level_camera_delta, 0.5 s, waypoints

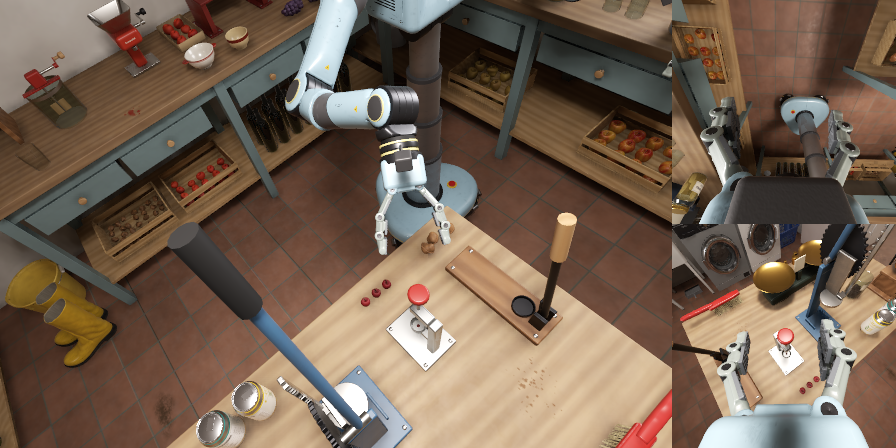R 29 564 312, 6 57 -82, -100 0 -7, 84. L 729 711 838, 0 100 0, -77 0 -64, 104. Camera 1811, -15 83 54, 98 18 0

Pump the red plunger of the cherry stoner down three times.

R507531463497500500424 L500500500
